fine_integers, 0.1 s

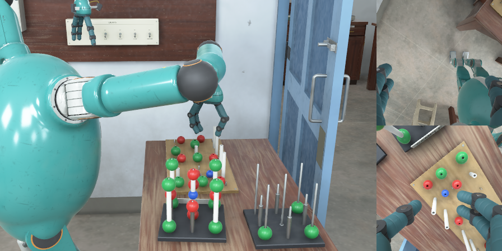R 385 -309 186, 0 -1 -100, -36 93 -1, 49, tips 0 -34 145, 12 33 146, -12 33 147. L 295 326 389, 0 0 -100, 0 -100 0, 126, tips 0 75 145, 12 -74 147, -12 -74 147. Base. Camera -439 -1275 657, 58 74 -34, 79 -61 1
38544,-30879,18614,5832,-30864,99,4932,0,-3374,14537,1152,3280,14629,-1151,3255,14690,29470,32631,38864,31398,4,20,12610,0,7514,14544,1152,-7407,14654,-1152,-7407,14654,0,0,0

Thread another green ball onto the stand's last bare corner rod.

39598,-26037,16414,5838,-30891,19,4928,0,-3382,14533,1152,3310,14632,-1151,3357,14679,29437,32626,38886,31391,0,27,12610,0,7514,14544,1152,-7407,14654,-1151,-7407,14654,-11,-12,-2
